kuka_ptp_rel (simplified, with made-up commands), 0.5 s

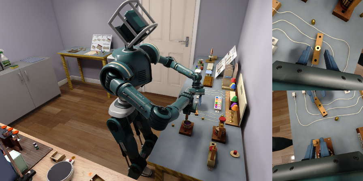R joints 72 23 -96 102 -102 50 -12, 391 66 100, 0 53 -85, 100 0 0, 15. L joints 24 62 -42 102 -93 60 -53, 424 263 53, 15 -50 -85, -96 -28 0, 42. Torso joints 463. Base. Camera 508 -875 777, -41 78 -48, 90 43 -6

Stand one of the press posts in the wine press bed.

R: PTP_REL {A1 -0.74, A2 0.17, A3 0.13, A4 -2.59, A5 1.50, A6 -0.56, A7 -3.45}
R: GRIP(0.0)
